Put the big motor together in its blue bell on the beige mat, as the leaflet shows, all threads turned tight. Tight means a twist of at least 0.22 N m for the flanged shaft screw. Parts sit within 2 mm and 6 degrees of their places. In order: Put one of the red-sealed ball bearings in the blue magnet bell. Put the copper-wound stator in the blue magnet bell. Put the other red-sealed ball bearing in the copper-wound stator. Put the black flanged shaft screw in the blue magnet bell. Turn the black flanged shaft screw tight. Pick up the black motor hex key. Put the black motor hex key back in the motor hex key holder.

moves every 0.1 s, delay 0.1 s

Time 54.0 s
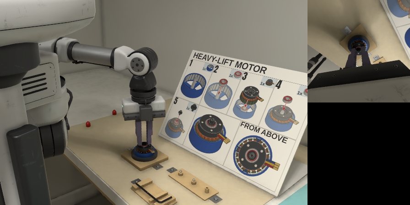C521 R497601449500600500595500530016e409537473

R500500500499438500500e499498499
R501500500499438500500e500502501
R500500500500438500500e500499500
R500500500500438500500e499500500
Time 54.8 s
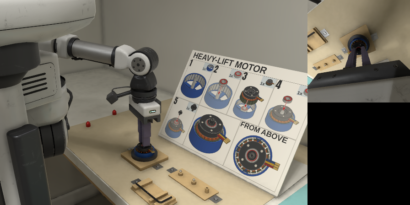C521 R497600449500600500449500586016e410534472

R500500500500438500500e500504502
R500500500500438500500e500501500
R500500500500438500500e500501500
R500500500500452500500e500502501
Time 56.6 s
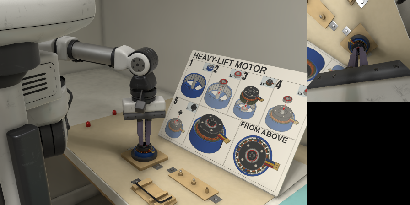C521 R497600449500600500400500494007e410538473

R500501500500561500500
R500501500500562500500
R501501500500562500500
R501501500500562500500
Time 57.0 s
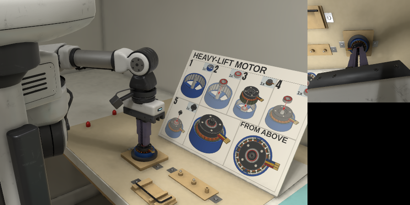C521 R497600449500600500432500574007e411548477

R500501500500562499500
R500501501500562499500e499506500
R500501500500562500500
R500501500501562500500e500499500
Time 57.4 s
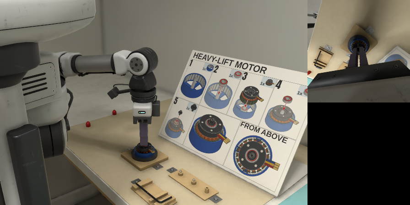C521 R497600449500600500516500599007e411555478

R501501500501562500500e501498500
R501501500500562500500
R501501500500562500500e500500500
R500501500500562500500
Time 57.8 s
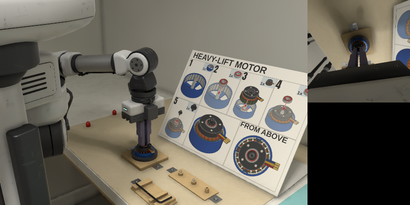C521 R497600449500600500587500549007e412556478

R500501500501561500500e499499500
R500501500501562500500e499495499
R500501500500562500500e499497499
R500501500500562500500e499497499
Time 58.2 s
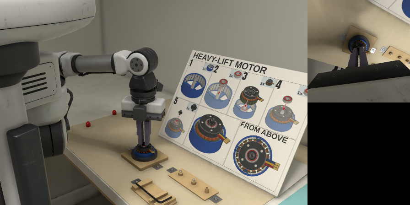C521 R497600449500600500593500463007e412555478

R500501500500562500500
R500501500501562500500
R500501500501548500500
R500501500500525500500
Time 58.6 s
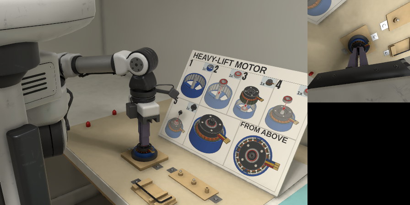C521 R497601449500600500529500404007e412558479

hold
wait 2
R500501500500499500510
R500501500500499500509
hold
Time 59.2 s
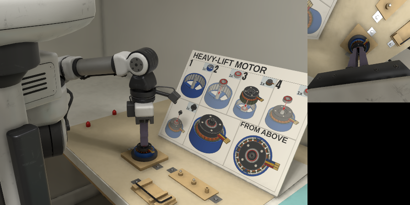C521 R497601449500600500507500400007e413560479

hold
hold
R500500500500500500500
R500500500500488500500
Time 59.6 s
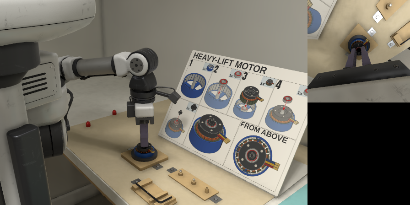C521 R497601449500600500508500400016e413560479

R500500500500466500500
R500500500500449500500e495478496
R500499500500444500500
R500499500499443500500
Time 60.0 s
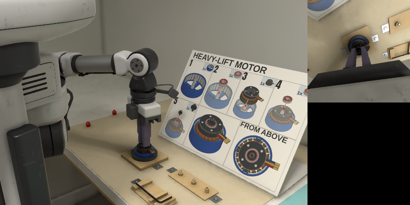C521 R497601449500600500556500417016e412555478

R500500500499443500500
R500500500500443500500
R500500500500443500500
R500500500500443500500
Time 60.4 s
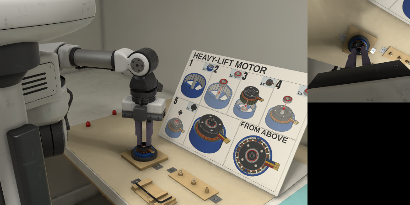C521 R497601449500600500599500485016e410546476

R500500500500444499500
R501500500500444499500
R500500500499443500500
R500500500499443500500e499495498
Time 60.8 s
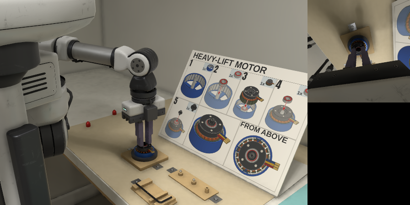C521 R497601449500600500578500562016e410537473

R500500500500443500500e499499500
R500500500500443499500e500505501
R500500500500443500500e499499500
R500500500499444500500e500503501
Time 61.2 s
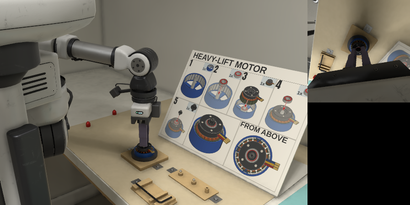C521 R497601449500600500507500600016e409535472

R500500500500444500500e500497499
R500500500500443500500e500501500
R500500500500443500500e500498499
R501500500500443500500e500505503
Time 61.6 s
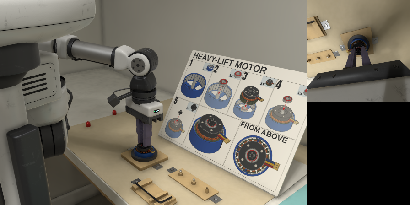C521 R497601449500600500431500573016e409535472

R500500500500443500500e500501501
R500500500500443500500e499497499
R499500500500443500500e499498499
R500500500500455500500
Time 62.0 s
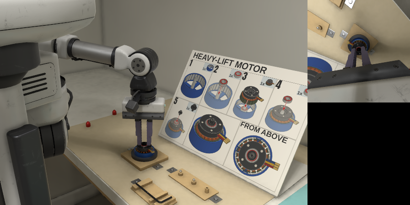C521 R497601449500600500400500499016e410535472

R500500500500478500500
R500500500500494500500
hold
hold
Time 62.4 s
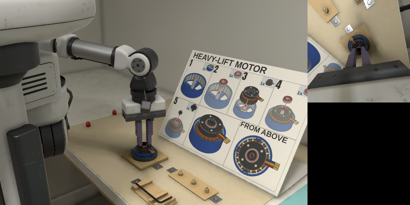C521 R497601449500600500405500469016e409533472

R500500500500500500484
hold
hold
hold
hold
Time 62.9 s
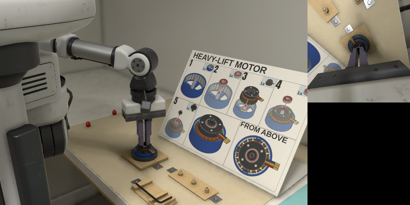C521 R497601449500600500405500469007e409533472

hold
R500500500500513500500
R500500500500535500500
R500500500500550500500
R500500500500556500500e502526509
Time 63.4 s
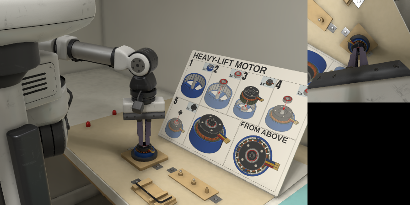C521 R497601449500600500400500501007e409536473

R500500500500557500500
R500500500500557500500
R500500500500556500500
R500500500500556500500
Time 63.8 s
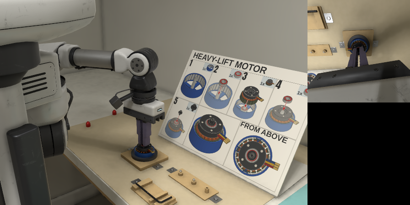C521 R497601449500600500432500574007e410546476

R500500500500557500500
R500500500501557500500
R500500500501557500500e503513503
R500500500500557500500e501502500
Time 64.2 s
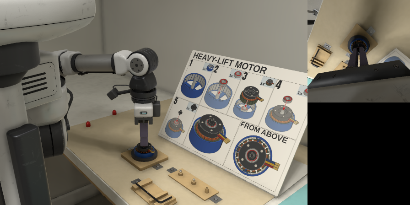C521 R497601449500600500508500600007e412554478

R500500500500557500500
R500500500500557500500e500497499
R500500500500557500500e499498500
R500500500500556500500e500504501
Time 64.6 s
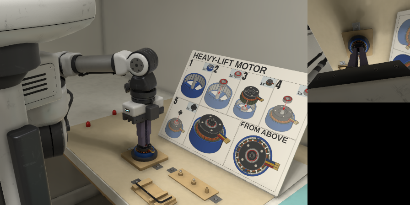C521 R497601449500600500579500561007e412555478

R500500500501557500500e501496499
R500500500501557500500
R500500500500557500500e501505501
R501500500500557500500e500498500
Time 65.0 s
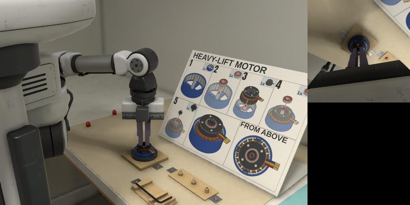C521 R497601449500600500599500484007e412555478

R500500500500557500500
R500500500501557500500e499499500
R500500500500557500500e499495499
R500500500500556500500
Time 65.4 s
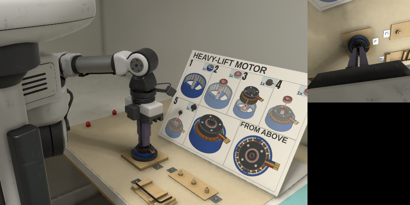C521 R497601449500600500555500416007e412556478

R500500501500544500500
R500500501500523500500
hold
R500500500
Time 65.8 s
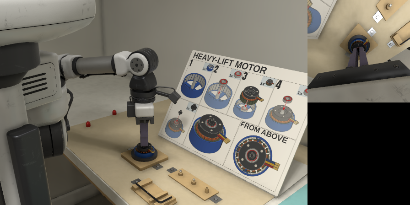C521 R497601449500600499508499400007e412558479

hold
R500500500501500500510
R500500500501500500506
R500500500500500500500
hold
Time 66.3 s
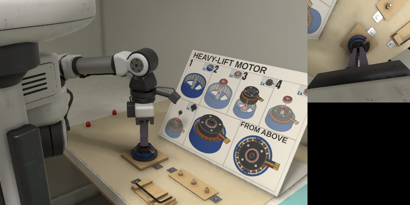C521 R497601449500600500508500400014e412558479

R500498501
R500493500
R500488500
R500485500
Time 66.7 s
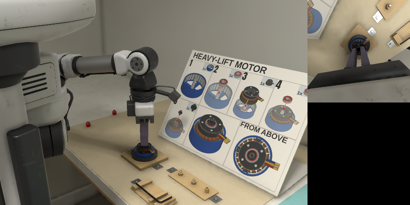C521 R497600449500600500508500400013e412557479

R500487500
R500493499
R500498500
hold
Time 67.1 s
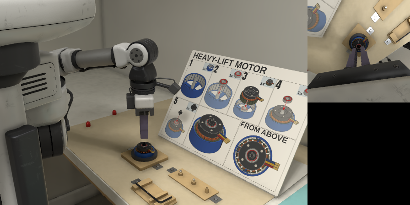C521 R497595449500600500508500400013e413554478

hold
B496501500
B487502500
B474505500
B460508500
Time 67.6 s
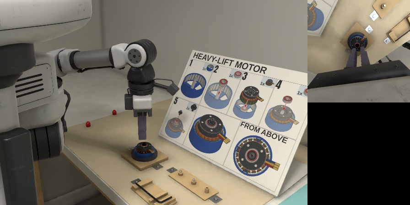C521 R495595447500600500508500400013e411554477

B449510500
B442511500
B438512500
B438512499
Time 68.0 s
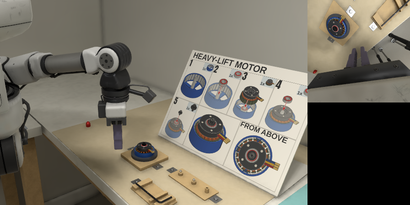C521 R478595432500600500508500400013e397554464

B442511499
B449510500
B459508500
B471506500
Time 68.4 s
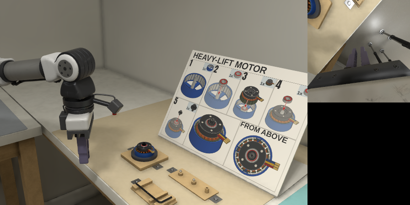C521 R460595415500600500508500400013e378554446

B485503500
hold
hold
hold
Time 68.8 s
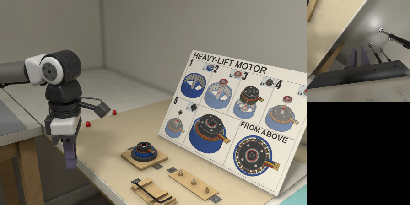C521 R456595412500600500508500400013e372554441

hold
hold
hold
R504499498498493500500
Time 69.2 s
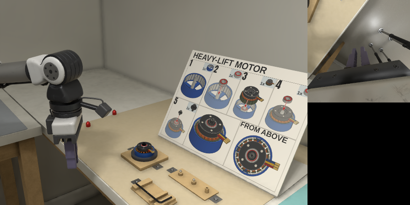C521 R456595412500600500508500400013e372554441

R509497496496484499500
R515498494494475498500
R519500492493469497500
R522501491492464496500
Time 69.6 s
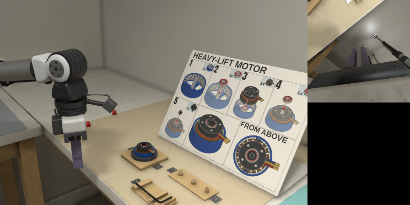C521 R461594410503600494534493406013e374553442

R523502491492462495500
R524503492493462494500
R524503493494462493500
R525504493494461492500
